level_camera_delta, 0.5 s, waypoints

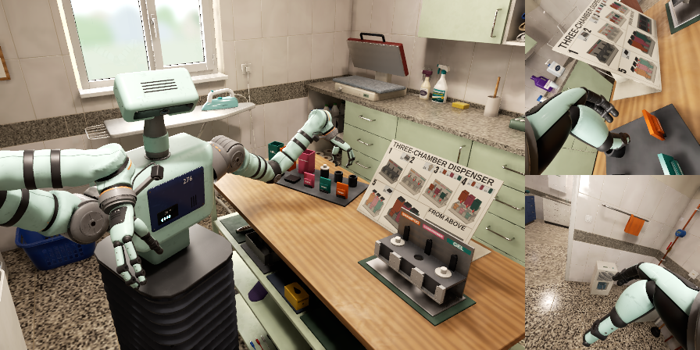R -212 421 533, 46 88 -12, -6 -11 -99, 81, tips 13 -10 103, 18 89 104, 3 90 105. L 302 618 1385, 1 100 -2, -94 2 35, 30, tips 13 -18 105, 18 -61 105, 3 -61 105. Base. Camera 760, -1 43 90, 100 3 0

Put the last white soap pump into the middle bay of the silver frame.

R500500500 L458538661503494501499t500500500m500501500 B500500500
